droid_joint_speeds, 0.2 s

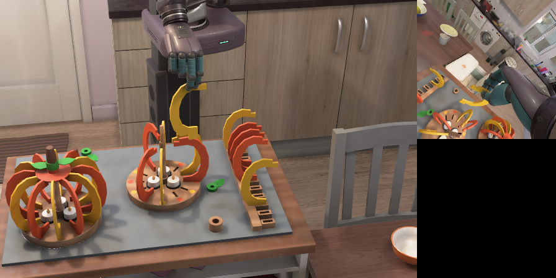R joints -16 39 -65 86 -103 -54 111, 626 -195 378, 11 -3 -99, 99 0 11, 2, tips 15 41 124, 21 57 124, 3 58 127, -10 40 66, -22 39 59. Torso joints 820. Base. Camera 1829 -633 1076, -77 31 -56, 37 93 1

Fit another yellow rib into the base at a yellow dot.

[0.61, -0.04, 0.17, 0.06, 0.14, -0.39, -0.71, 1.00, 0.000, 0.000, 0.000, 0.000, 0.000, 0.000, 0.000, 0.000, 0.000, 0.000, 0.000, 0.000, 0.000, 0.000, 0.000, 0.000, 0.000, 0.000, 0.00]
